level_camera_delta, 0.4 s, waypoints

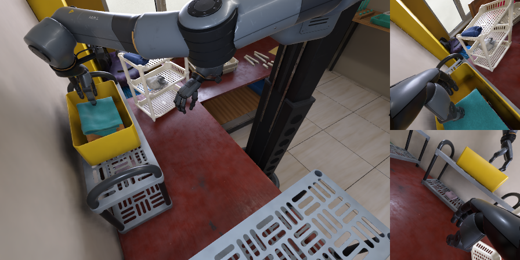R -54 607 666, -13 98 -17, -76 -21 -62, 28, tips 17 25 124, 26 69 125, 6 69 125, -15 69 121. L -346 385 491, 4 99 -14, 45 -14 -88, 39, tips 17 -19 124, 26 -75 124, 6 -75 125, -15 -75 121. Base. Camera 743, -2 75 66, 100 3 0

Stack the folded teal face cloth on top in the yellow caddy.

R500500500t500500500i500500500m500500500r500500500 L510425495509500505501t500501499i500500500m500500499r500500500 B500500500
